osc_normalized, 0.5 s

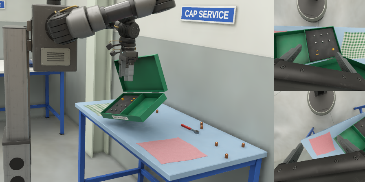R 368 -124 378, 0 0 -100, 0 100 0, 110. L 461 255 297, -8 -3 -100, 0 100 -3, 110. Base. Camera -56 -1538 659, 31 92 -23, 95 -31 5

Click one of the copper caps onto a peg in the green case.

[0.000, 0.000, 0.000, 0.000, 0.000, 0.000, -1.00, 0.000, 0.000, 0.000, 0.000, 0.000, 0.000, -1.00, 0.000, 0.000, 0.000]
